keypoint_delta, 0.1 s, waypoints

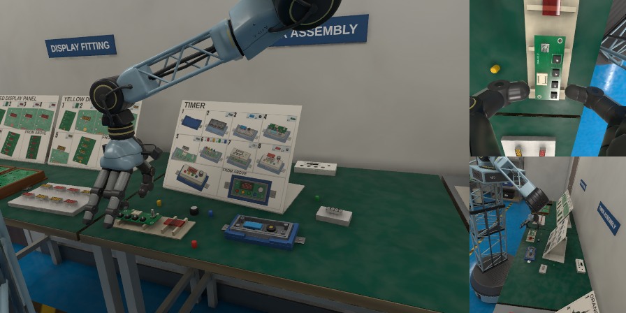R -282 372 736, 0 100 0, -37 0 -93, 47, tips 0 -36 158, 30 125 157, 0 34 160, -30 124 157. Base. Camera 1216, -2 34 94, 100 5 0

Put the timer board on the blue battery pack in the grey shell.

R503525498500500503498500495t500500500m500500500r500499501 B500500500
